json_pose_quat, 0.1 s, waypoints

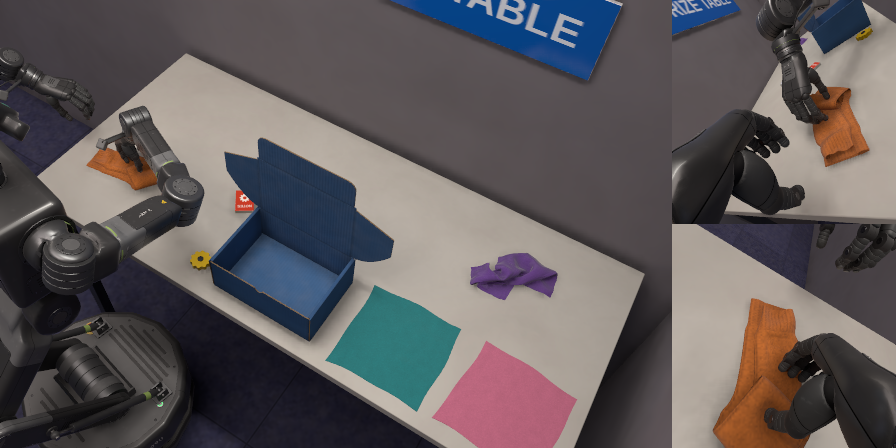R 397 197 831, -1 -18 -98, 6 98 -18, 49, tips 14 15 124, 21 79 125, 4 79 125, -12 80 121, -28 82 110. L 362 389 908, 19 -28 -94, -53 78 -34, 50, tips 15 -14 125, 21 -79 125, 4 -80 125, -12 -80 122, -27 -82 109. Base. Camera -155 -1068 2297, 45 39 -81, 69 -72 4
{"right": {"position": [0.397, 0.197, 0.831], "rotation": [0.004, -0.029, -0.996, 0.089], "gripper": 0.049, "thumb": [0.014, 0.015, 0.124], "index": [0.021, 0.079, 0.125], "middle": [0.004, 0.079, 0.125], "ring": [-0.012, 0.080, 0.121], "little": [-0.028, 0.082, 0.110]}, "left": {"position": [0.362, 0.389, 0.908], "rotation": [0.052, -0.291, 0.941, -0.167], "gripper": 0.050, "thumb": [0.015, -0.014, 0.125], "index": [0.021, -0.079, 0.125], "middle": [0.004, -0.080, 0.125], "ring": [-0.012, -0.080, 0.122], "little": [-0.027, -0.082, 0.109]}, "base": [0.000, 0.000, 0.000]}

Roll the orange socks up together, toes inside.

{"right": {"position": [0.397, 0.197, 0.846], "rotation": [0.000, -0.029, -0.998, 0.058], "gripper": 0.055, "thumb": [0.015, 0.011, 0.124], "index": [0.021, 0.083, 0.125], "middle": [0.004, 0.083, 0.125], "ring": [-0.012, 0.084, 0.121], "little": [-0.028, 0.085, 0.110]}, "left": {"position": [0.362, 0.389, 0.907], "index": [0.021, -0.080, 0.125]}, "base": [0.000, 0.001, 0.000]}
